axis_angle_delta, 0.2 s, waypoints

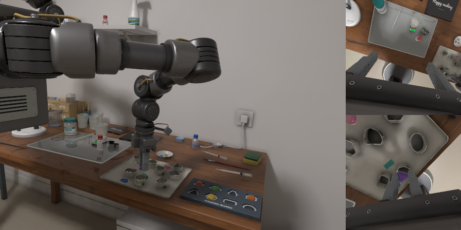R 429 -249 834, 0 0 -100, -52 -85 0, 22. L 425 200 1161, 25 7 -97, 28 -96 0, 110. Base. Camera -191 -743 1209, 83 51 -22, 54 -84 6

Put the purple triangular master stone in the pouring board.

right position: 1.8 -6.8 0.0; rotation: 0.00 0.00 1.00 4.0; gripper: 2.0
left position: 0.0 0.1 0.0
base: 0.0 0.0 0.0
